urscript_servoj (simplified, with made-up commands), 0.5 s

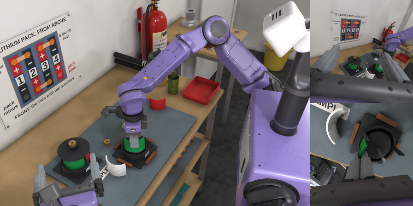R joints 136 9 49 93 117 78 14, 482 -24 109, 0 0 -100, 31 -95 0, 6. L joints 139 90 65 105 -6 -58 140, 508 304 365, 52 -85 -7, -85 -52 0, 94. Torso joints 671. Base. Camera 234 631 849, 20 -75 -63, -97 -26 0
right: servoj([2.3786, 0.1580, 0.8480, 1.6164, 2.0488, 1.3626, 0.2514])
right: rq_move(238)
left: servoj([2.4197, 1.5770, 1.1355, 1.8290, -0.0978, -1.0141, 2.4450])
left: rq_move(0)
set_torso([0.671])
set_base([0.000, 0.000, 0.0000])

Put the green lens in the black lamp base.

right: servoj([2.3472, 0.1535, 0.8389, 1.6283, 2.0369, 1.3167, 0.2831])
right: rq_move(239)
left: servoj([2.4193, 1.5763, 1.1351, 1.8283, -0.0970, -1.0139, 2.4441])
set_base([0.000, 0.000, 0.0006])
